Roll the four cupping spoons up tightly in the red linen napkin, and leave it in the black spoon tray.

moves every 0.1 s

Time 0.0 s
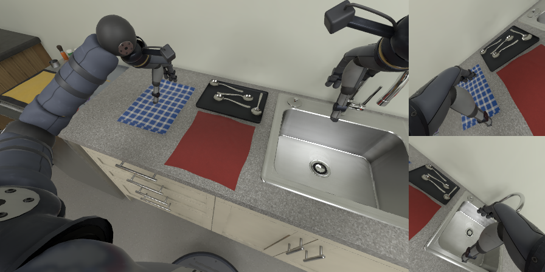C551 R567564327500600500535500594096t515488623i521606624m504606625r487607622l472604602e621540258 L467589369500600500465500406096t515512623i521394624m504394625r487393622l472396602e397583313 E521551

hold
Rm500498500
Ri498500500m500481499r500489501l500498501
Ri496500500m500456485r500458494l502476507
Ri495500500m502445462r502437467l506446496
Rm502458456r503449447l507439468
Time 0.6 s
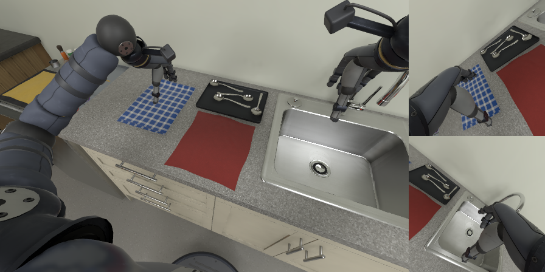C551 R567564327500600500535500594076t515488623i517605624m505553600r488551603l476563606e621540258 L467589369500600500465500406096t515512623i521394624m504394625r487393622l472396602e397583313 E521551

Ri498500500m502482469r502476456l505461455
Rr501496479l501489465
Rm500499494l500501483
Rt500501500i500499500m500500495r500501495
R500499500t500509501i500491501r500501496l501500497
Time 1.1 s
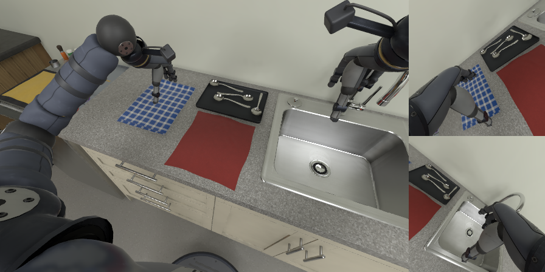C551 R567564327500600500535500594070t515489623i516604624m506544575r490540568l478539561e621540258 L467589369500600500465500406096t515512623i521394624m504394625r487393622l472396602e397583313 E521551

R500498500t500513501i500488501
R500497500t500514499i499485495
Rt500512493i500486489
Rt500513486i501486483
Rt500511485i501489488
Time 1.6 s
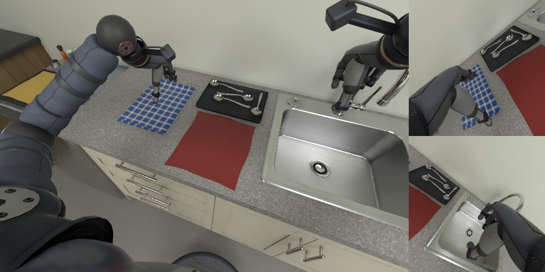C551 R567563327500600500535500594035t516511615i516579611m506544574r490540566l479539560e621539258 L467589369500600500465500406096t515512623i521394624m504394625r487393622l472396602e397583313 E521551

Rt501512489i501490494
Rt501512495i501490499
Rt501509498i500494500
R500499499t501508499i501494500 L500498500
R500493499t500499499i501497499r500500499l500500499e500493500 L500492500e500492500
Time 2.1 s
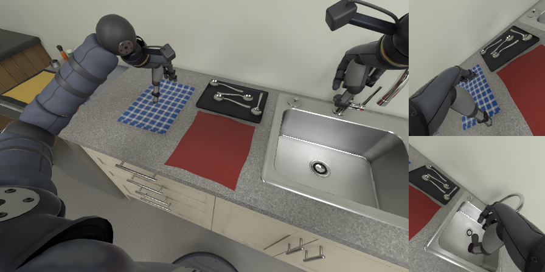C551 R567563327500600500535500594015t517526607i517568608m506544574r490540566l479539560e621539258 L467589369500600500465500406096t515512623i521394624m504394625r487393622l472396602e397583314 E521551

R500484500t500495500e500484500 L500484499e500484500
R500478500t500501500i500499500e500479500 L500479499e500479500
R500478499e500479500 L500479499e500479500
R500482500e500481500 L500482500e499481499
R500491500t500502499i500497499e500489500 L500490500e499489499
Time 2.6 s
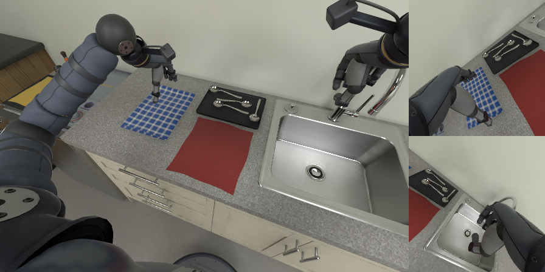C551 R567563327500600500535500594013t517527607i518566608m506544574r490540566l479539559e621540259 L467589369500600500465500406096t515512623i521394624m504394625r487393622l472396602e397583314 E521551

Rt501500500i500499500l500500501
Rt500502499i500497499l500500501
Rt501501500i500501500
Rt500501500
hold
B500500502
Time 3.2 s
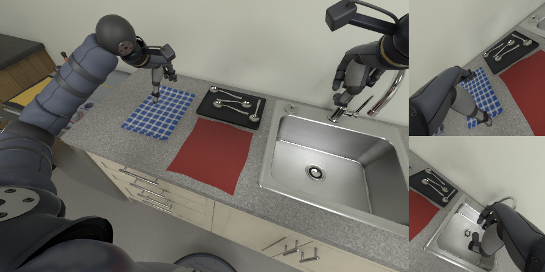C551 R567563327500600500535500594012t517528606i518566608m506544574r490540566l479539560e621539258 L467589369500600500465500406096t515512623i521394624m504394625r487393622l472396602e397583314 E521551

B500500508
B500500517
B500500525
R498499501 L498500500 B500500532
B500500539
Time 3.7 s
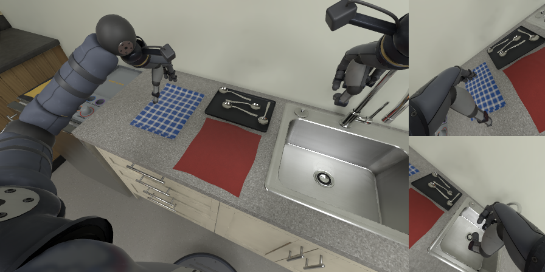C551 R567563327500600500535500594012t517528606i518566608m506544574r490540566l479539560e620539260 L466589369500600500465500406096t515512623i521394624m504394625r487393622l472396602e396583312 E521551

L498500500 B500500546
R499500500 B500500552
B500500558
B500500563
B500500568
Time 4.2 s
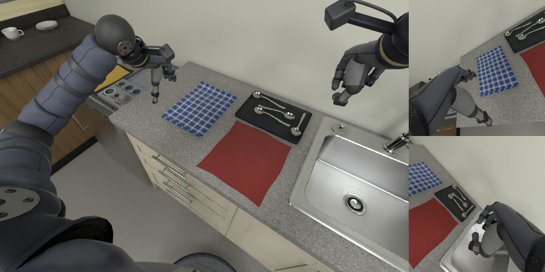C551 R566563327500600500535500594012t517528606i518566608m506544574r490540566l479539560e621539259 L466589369500600500465500406096t515512623i521394624m504394625r487393622l472396602e397582313 E521551

L499500499 B500500572
B500500576
B500500579
B500500582
R499500500 B500500584
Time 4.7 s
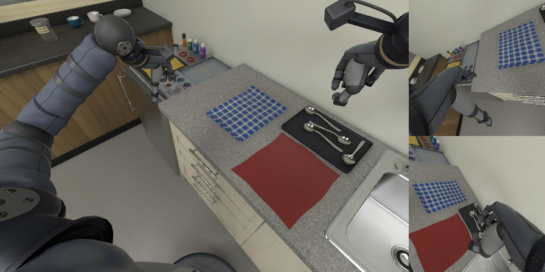C551 R566563327500600500535500594012t517528606i518566608m506544574r490540566l479539560e621539259 L466589369500600500465500406096t515512623i521394624m504394625r487393622l472396602e397582313 E521551

B500500585
B500500585
B500500585
B500500584
B500500581
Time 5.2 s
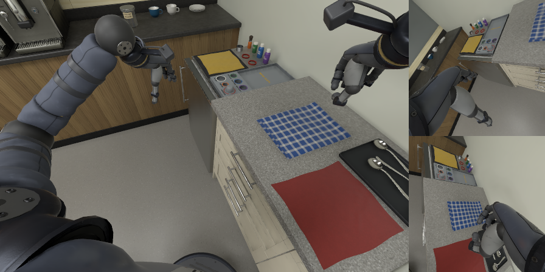C551 R566563327500600500535500594012t517528606i518566608m506544574r490540566l479539560e621539259 L466589369500600500465500406096t515512623i521394624m504394625r487393622l472396602e397582313 E521551

B500500578
B500500575
B500500572
B500500567
B500500562
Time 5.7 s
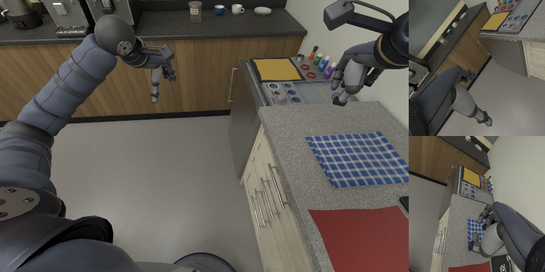C551 R566563327500600500535500594012t517528606i518566608m506544574r490540566l479539560e621539259 L466589369500600500465500406096t515512623i521394624m504394625r487393622l472396602e397582313 E521551

R501499499 B500500556
B500500550
R501500499 L501499500 B500500543
R501500499 B500500537
L501500500 B500500530
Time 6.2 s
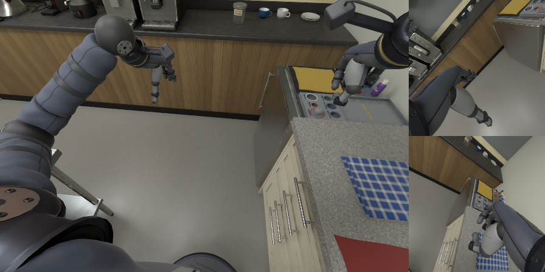C551 R566563327500600500535500594012t517528606i518566608m506544574r490540566l479539560e620539260 L466589369500600500465500406096t515512623i521394624m504394625r487393622l472396602e396582312 E521551

R501500499 L501500500 B500500522
B500500514
R502500499 L502500500
B506500501
B517500499
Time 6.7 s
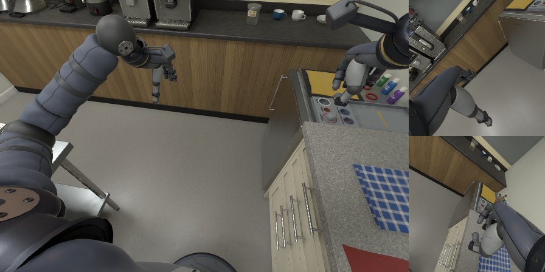C551 R567563327500600500535500594012t517528606i518566608m506544574r490540566l479539560e621539259 L467589369500600500465500406096t515512623i521394624m504394625r487393622l472396602e398583314 E521551

B532500499
B544500499
B554500500
L502502504 B559500500
B560500500
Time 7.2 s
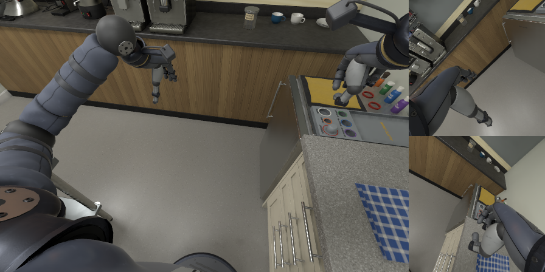C551 R567563327500600500535500594012t517528606i518566608m506544574r490540566l479539560e621539258 L467589369500600500465500406096t515512623i521394624m504394625r487393622l472396602e397583313 E521551

B557500499
B550500499
L499499498 B540500499
B527500500
B513500500
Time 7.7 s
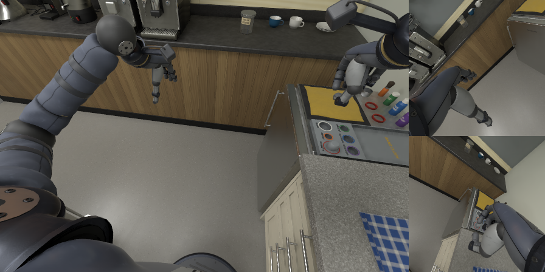C552 R567563327500600499535501594012t517528606i518566608m506544574r490540566l479539560e620539257 L466589368500600499465499406096t515512623i521394624m504394625r487393622l472396602e397582312 E521551

B503500495
B499500485
B499500471
L503500501 B500500459
R504502502 B500500448
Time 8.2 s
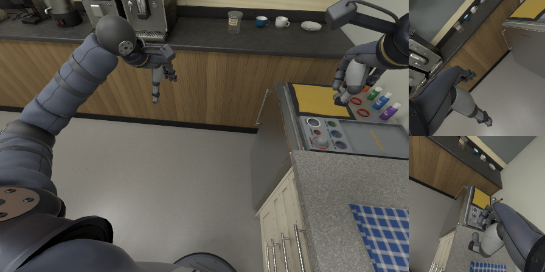C551 R567562327500600500535500594012t517528606i518566608m506544574r490540566l479539560e622539259 L467589369500600500465500406096t515512623i521394624m504394625r487393622l472396602e398583314 E521551

B500500439
B500500431
L500498497 B500500426
R501499498 L501499498 B500500423
B500500423
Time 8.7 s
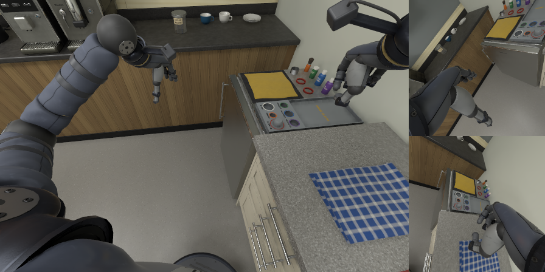C551 R567563327500600500535500594012t517528606i518566608m506544574r490540566l479539560e621539258 L467589369500600500465500406096t515512623i521394624m504394625r487393622l472396602e398583314 E521551

B500500424
B500500428
B500500434
B500500443
R498500499 B500500452
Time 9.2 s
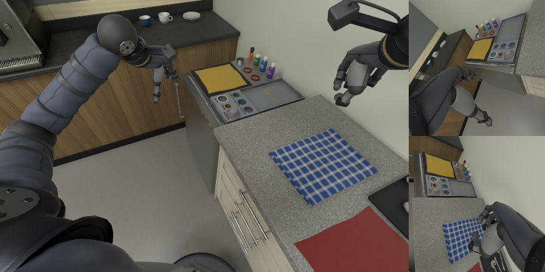C551 R567563327500600500535500594012t517528606i518566608m506544574r490540566l479539560e621539258 L467589369500600500465500406096t515512623i521394624m504394625r487393622l472396602e398583314 E521551

L498500500 B500500464
R498500501 B500500476
B500500489
R498499501 L497500500
hold
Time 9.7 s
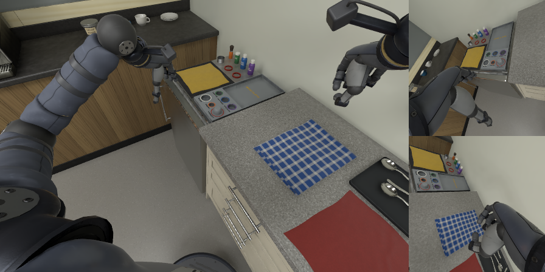C551 R567563327500600500535500594012t517528606i518566608m506544574r490540566l479539560e621539258 L467589369500600500465500406096t515512623i521394624m504394625r487393622l472396602e397583314 E521551

hold
hold
hold
E499500
E486501
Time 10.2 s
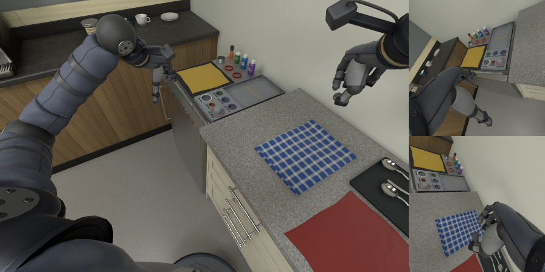C551 R567563327500600500535500594012t517528606i518566608m506544574r490540566l479539560e621539258 L466589369500600500465500406096t515512623i521394624m504394625r487393622l472396602e397583313 E521551

E458503
E425506
E399508
E391509
E404508
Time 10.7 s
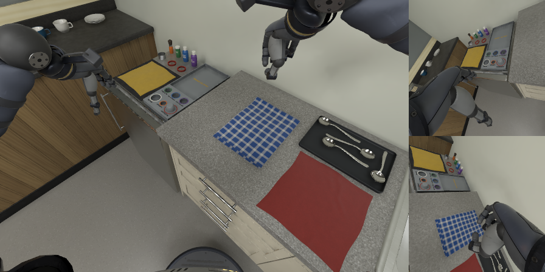C553 R527562346500600500498500600012t517528606i518566608m506544574r490540566l479539560e602539302 L418588348500600500501500400096t515512623i521394624m504394625r487393622l472396602e374582271 E499553

E435506
hold
hold
hold
hold
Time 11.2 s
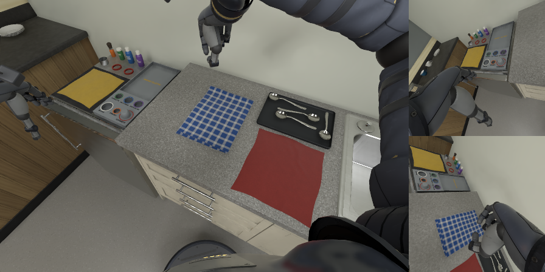C554 R500562350500600500476500597012t517528606i518566608m506544574r490540566l479539560e583538324 L393588328500600500524500403096t515512623i521394624m504394625r487393622l472396602e368582243 E486554

hold
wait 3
R498502499498501502500
R494505497495502506500e501503500
R491507495492503509500e503502499
R489509493490505512500e505502498
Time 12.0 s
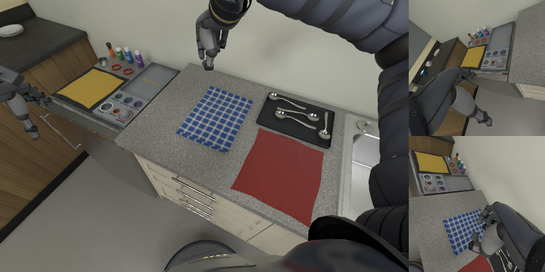C554 R497564348490599492479506598012t517528606i518566608m506544574r490540566l479539560e584539324 L393588328500600500524500403096t515512623i521394624m504394625r487393622l472396602e368582243 E486554

R486509492487507515500e505504498
R483509490483508517500e507506498
R481508488479510520500e506508498
R479507488475514523500e508508497
R478503488471517524500e508508497
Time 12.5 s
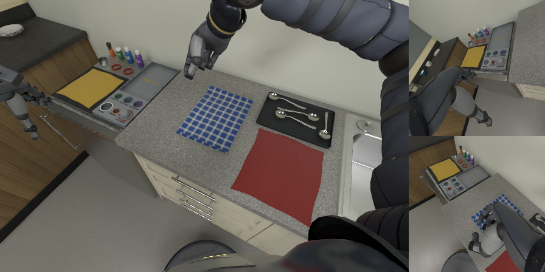C554 R485568341452580463491537592012t517528606i518566608m506544574r490540566l479539560e587542323 L393588328500600500524500403096t515512623i521394624m504394625r487393622l472396602e368582243 E486554

R478498490467520526500e509508496
R478493494463523527500e511509495
R481488501459526527500e510511495
R484484509455529527500e512512494
R489482518451532528500e512511493
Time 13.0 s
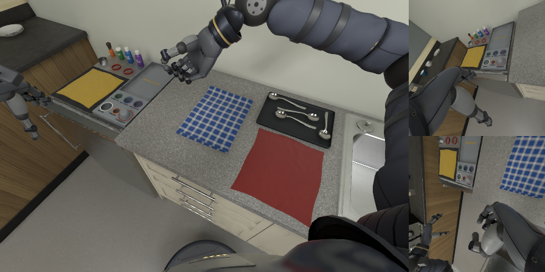C554 R473559342408512463493589545012t517528606i518566608m506544574r490540566l479539560e592547321 L393588328500600500524500403096t515512623i521394624m504394625r487393622l472396602e368582243 E486554

R495481529447534528500e513511493
R504484540443534528500e512510493
R513489551441535529500e514510491
R523496559440537530500e513510491
R534506564439537531500e513512490
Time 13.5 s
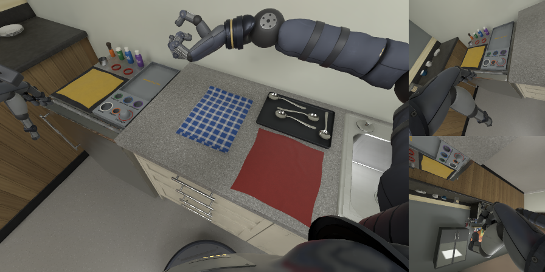C554 R479552371420464547445575464012t517528606i518566608m506544574r490540566l479539560e599552316 L393588328500600500524500403096t515512623i521394624m504394625r487393622l472396602e368581243 E486554

R544517565440537532500
R554528564441538533500
R562540558443539535500
R569549550447540536500
R573557540451541536500e512508489
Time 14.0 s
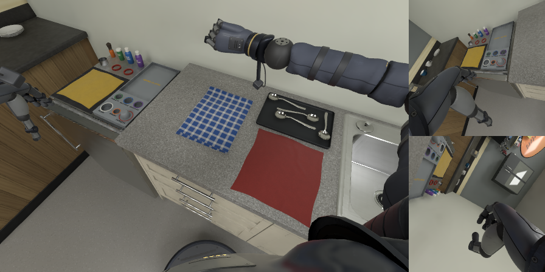C554 R514574404488519597402485490012t517528606i518566608m506544574r490540566l479539560e605558311 L393588328500600500524500403096t515512623i521394624m504394625r487393622l472396602e368582243 E486554

R575560529456542535500e510507490
R575561517461543534500e510504490
R574561505465544532500e509505490
R571559495470543529500e509504490
R566555487474542525500e508503491
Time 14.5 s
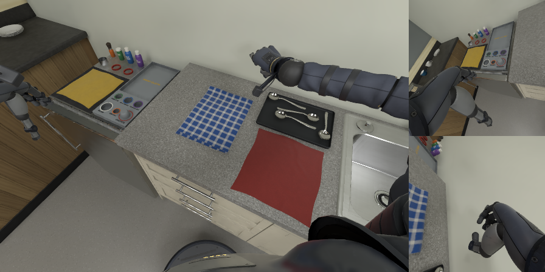C554 R555609407521580557451459577012t517528606i518566608m506544574r490540566l479539560e611560305 L393588328500600500524500403096t515512623i521394624m504394625r487393622l472396602e368582243 E486554

R560550481478541521500e506503493
R554545476481539518500e505502494
R548538474485536515500e505501494
R541532474488532511500e505503493
R533526475490527508500e503502496
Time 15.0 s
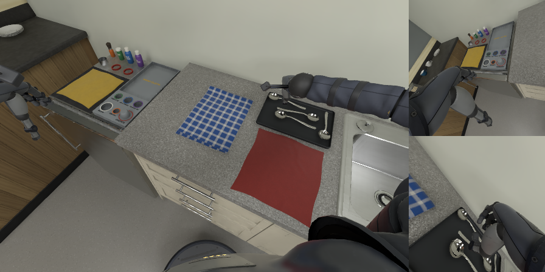C554 R581631392519597515521481596012t517528606i518566608m506544574r490540566l479539560e614562301 L393588328500600500524500403096t515512623i521394624m504394625r487393622l472396602e368582243 E486554

R527520478492523506500e503501496
R521515482494518504500e502499498
R515511486495513503500e501499499
R509506491497508502500e500501500
hold
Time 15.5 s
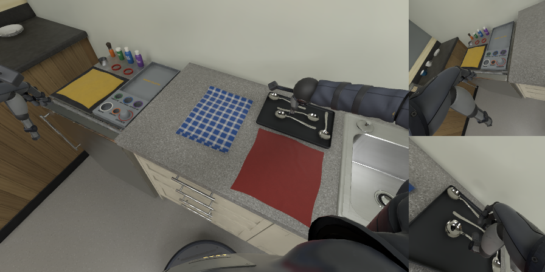C554 R590638384514599502547491588012t517528606i518566608m506544574r490540566l479539560e616561299 L393588328500600500524500403096t515512623i521394624m504394625r487393622l472396602e368582243 E486554

R500500499
hold
hold
R500504500
R500509500
R500514500
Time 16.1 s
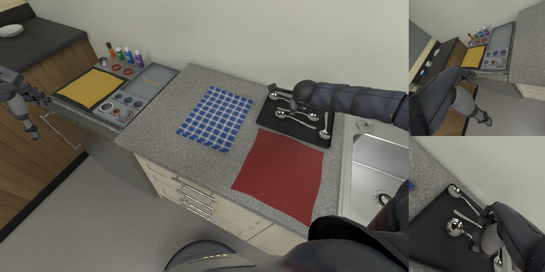C554 R590640384515599502546491588012t517528606i518566608m506544574r490540566l479539560e615562300 L393588328500600500524500403096t515512623i521394624m504394625r487393622l472396602e368582243 E486554

R500516500
R500515500
R500510500
R500504500
hold
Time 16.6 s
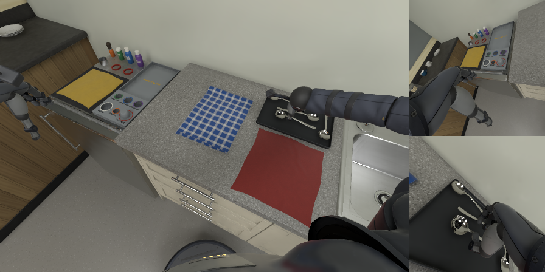C554 R590646384515599502546491588012t517528606i518566608m506544574r490540566l479539560e614565301 L393588328500600500524500403096t515512623i521394624m504394625r487393622l472396602e368582243 E486554

hold
R500504499
R500509499
R500511499
R501509499
R501505499
